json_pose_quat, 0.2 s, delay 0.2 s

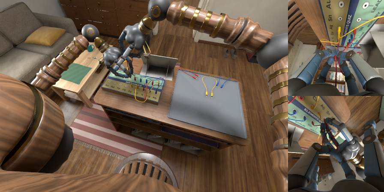R 604 294 300, -1 57 -82, 0 82 57, 0, tips 0 -9 165, 124 0 174, 0 6 166, -116 0 177. L 574 281 177, -7 -67 -74, 66 52 -54, 12, tips 0 10 180, 14 -1 179, 1 -21 179, -18 -1 180. Base. Camera 104 26 722, 52 17 -83, 31 -95 0
{"right": {"position": [0.604, 0.294, 0.300], "rotation": [0.003, 0.002, -0.954, -0.301], "gripper": 0.000, "thumb": [0.000, -0.009, 0.165], "index": [0.124, 0.000, 0.174], "middle": [0.000, 0.006, 0.166], "ring": [-0.116, 0.000, 0.177]}, "left": {"position": [0.574, 0.281, 0.177], "rotation": [0.098, 0.341, 0.867, -0.350], "gripper": 0.012, "thumb": [0.000, 0.010, 0.180], "index": [0.014, -0.001, 0.179], "middle": [0.001, -0.021, 0.179], "ring": [-0.018, -0.001, 0.180]}, "base": [0.000, 0.000, 0.000]}

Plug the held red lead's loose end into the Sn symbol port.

{"right": {"thumb": [0.000, 0.000, 0.158], "index": [0.130, 0.000, 0.170], "middle": [0.000, -0.006, 0.157]}, "left": {"gripper": 0.000, "thumb": [0.000, -0.011, 0.166], "index": [-0.017, 0.000, 0.159], "middle": [0.000, 0.009, 0.161], "ring": [0.014, 0.000, 0.159]}}
